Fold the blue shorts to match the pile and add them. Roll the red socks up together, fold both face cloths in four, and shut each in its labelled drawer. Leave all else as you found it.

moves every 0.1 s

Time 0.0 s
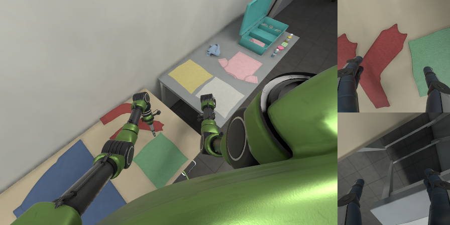C562 R572738355500600500459500591126t500425646i512574647m488574647e552651291 L472717343500600500541500409126t500575645i512426647m488426647e455635277 E476561

R500499499 L500499499
E509498
E530494
E562488
L499499498 E595482
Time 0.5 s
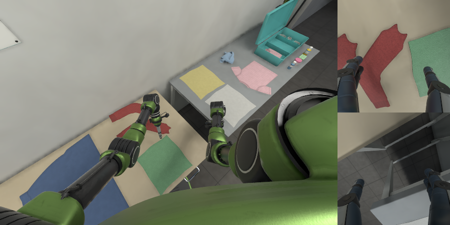C560 R590738342500600500474500597126t500425646i512574647m488574647e561651283 L490718346500600500526500403126t500575645i512426647m488426647e462635284 E485560

E623477
E641474
E647472
E641473
E623477
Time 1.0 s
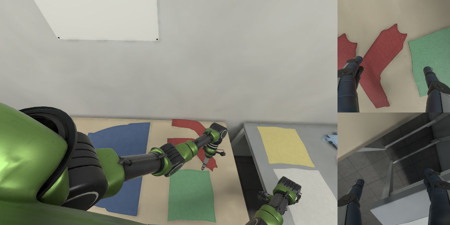C552 R641741253500600500546500589126t500425646i512574647m488574647e579654228 L570720323500600500454500411126t500575645i512426647m488426647e507638296 E527552

E595482
E560489
hold
hold
hold
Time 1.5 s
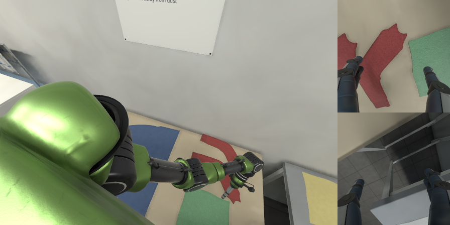C549 R642742214500600500568500573126t500425646i512574647m488574647e576655207 L592721302500600500432500427126t500575645i512426647m488426647e525639292 E543549

hold
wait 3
E514494
E541483
E575470
E604459
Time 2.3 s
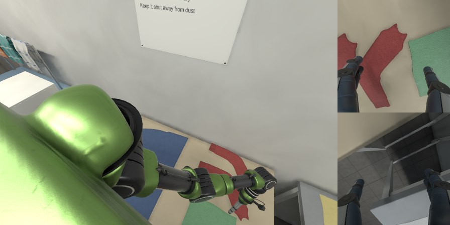C546 R638743194500600500578500563126t500425646i512574647m488574647e572656196 L601722287500600500422500437126t500575645i512426647m488426647e533640287 E551545

E619452
E617453
E598461
R499499501 E564474
hold
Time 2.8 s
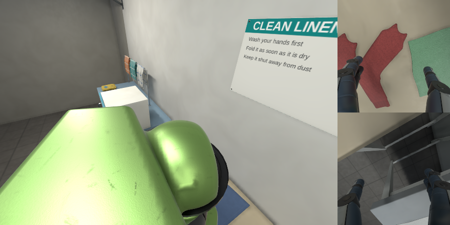C533 R602748128500600500599500515126t500425646i512574647m488574647e546661164 L617727227500600500401500485126t500575645i512426647m488426647e559645262 E582533

hold
hold
hold
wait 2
R504493501501505494500 L507499516499493499500
R510487501502511489500 L514500531499486498500
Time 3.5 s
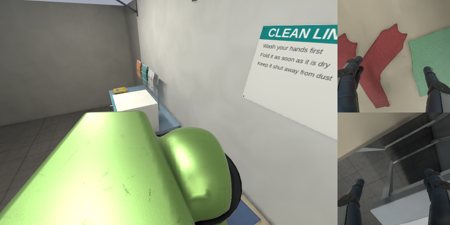C532 R595749121500600500600500507126t500425646i512574647m488574647e541661161 L617728219500600500400500492126t500575645i512426647m488426647e561646258 E586531

R514480501503515485500 L519500545499480497500
R516476501504517484500 L519499550498479497500
R516473500504517483500 L517498552498478497500
R516471499504518483500 L515498552498478497500
R514472498504518484500 L513498552499477497500
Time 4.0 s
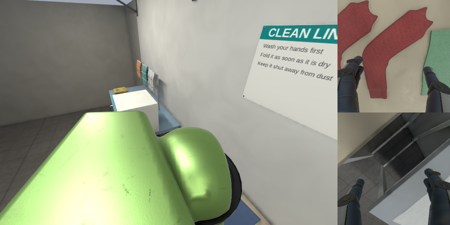C532 R602739121523597502596478484126t500425646i512574647m488574647e535663162 L625728238504600498407503463126t500575645i512426647m488426647e559650269 E586531

R513474497503519485500 L511497552499477497500
R510479496502521488500 L508497553499477497500
R508483494501522490500 L506496553499477498500
R507486493500523493500 L504496553499478498500
R505487493500524494500 L502495553498478498500
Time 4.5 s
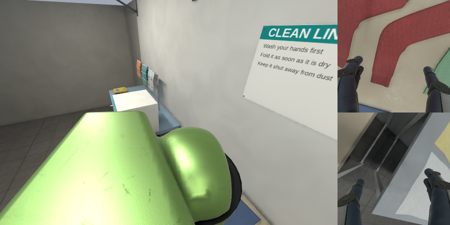C532 R607732119537593497584465460126t500425646i512574647m488574647e531664164 L629727257507600498421505439126t500575645i512426647m488426647e554654279 E586531

R504487493501524494500 L499494552498478498500
R502487494502524495500 L497494552498477498500
R502487494503524495500 L494493552498477498500
R501487495503524495500 L493493551499477498500
R500487496504524496500 L490492550498478498500
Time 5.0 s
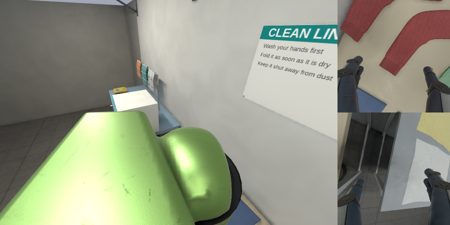C532 R609726116541590484561460432126t500425646i512574647m488574647e528664165 L629724279510599498447504415126t500575645i512426647m488426647e547658286 E586531

R499487496504524496500 L489492549498478498500
R498486497505524496500 L486491549498478498500
R498486498506524497500 L485490548498477498500
R497486499507524497500 L482490546498477498500
R497486500508523497500 L480489545498477498500
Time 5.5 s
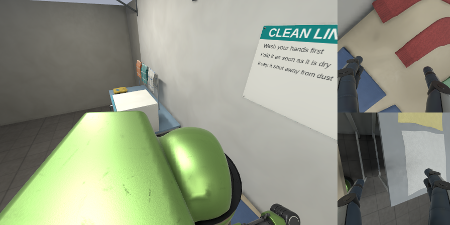C532 R609721114539589477533464413126t500425646i512574647m488574647e526664167 L624721299514599499476502403126t500575645i512426647m488426647e538660291 E586531

R496487501508523497500 L479489543498478498500
R495486502509523498500 L477488542497478498500
R495486504510523498500 L476487541497478498500
R495485505510522498500 L474487540497478498500
R495486506511522498500 L472486538497477498500
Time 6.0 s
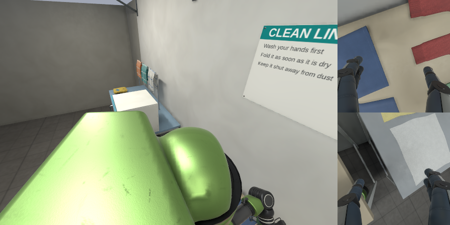C532 R607716115534591477502475403126t500425646i512574647m488574647e524665168 L615716315517599499506498400126t500575645i512426647m488426647e529663292 E586531

R494485507512522498500 L471486536497477497500
R494485509513521499500 L469485534497477497500
R494484510513521499500 L469484532497478497500
R494484511514520500500 L467484530496478497500
R494484512515520500500 L467483529496478497500
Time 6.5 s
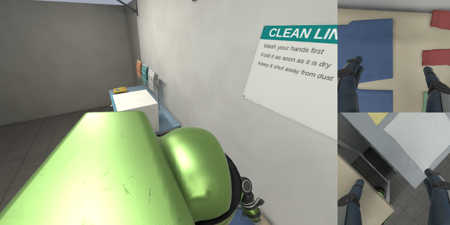C532 R605710119529594483473491404126t500425646i512574647m488574647e522665170 L604710329521598500537492407126t500575645i512426647m488426647e520664290 E586531

R495483514515519500500 L466483527496478497500
R495482515516519500500 L465481525496478497500
R495481516517518500500 L465480522496478497500
R495481516517517500500 L466481519496479497500
R496486512512512500500 L475486513497485498500
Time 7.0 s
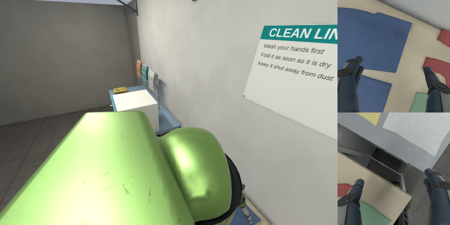C532 R603703125526597498449512415126t500425646i512574647m488574647e520665172 L590703339525597501562485423126t500575645i512426647m488426647e513665285 E586531

L485492507
hold
L498499501500499500500
hold
hold
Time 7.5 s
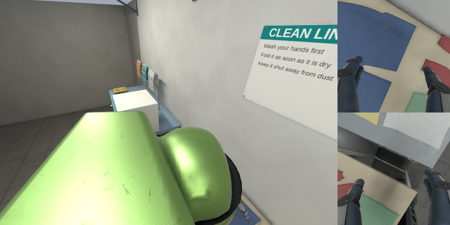C532 R603701127526597502444516419126t500425646i512574647m488574647e519665172 L587701341526597502568483428126t500575645i512426647m488426647e512665283 E586531

hold
hold
R498499499 L498499500
L498499500
R498499499
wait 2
E494502
E474508
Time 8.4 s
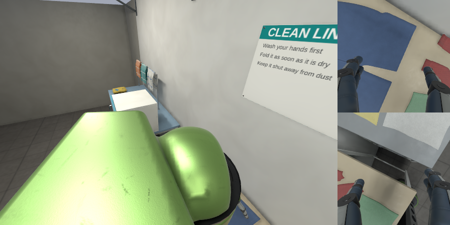C532 R603701127526597502444516418126t500425646i512574647m488574647e520665172 L586701341526597502568483429126t500575645i512426647m488426647e511665283 E586532

E445517
E412528
E383536
E361543
E350546
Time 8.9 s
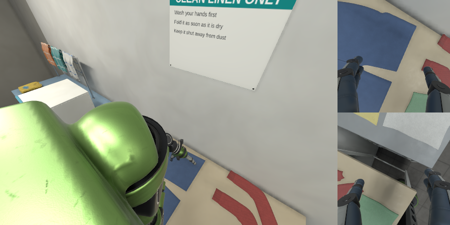C542 R641697196521597515496516401126t500425646i512574647m488574647e546661191 L513697369521597515595483475126t500575645i512426647m488426647e480661281 E554541

E349546
E360543
E380537
R499500499 E408529
E443518
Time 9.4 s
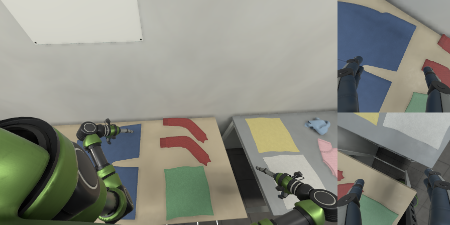C554 R631693291507597525558516420126t500425646i512574647m488574647e560657228 L423693348507597525590483540126t500575645i512426647m488426647e453657258 E515553

hold
hold
hold
hold
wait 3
B496500502
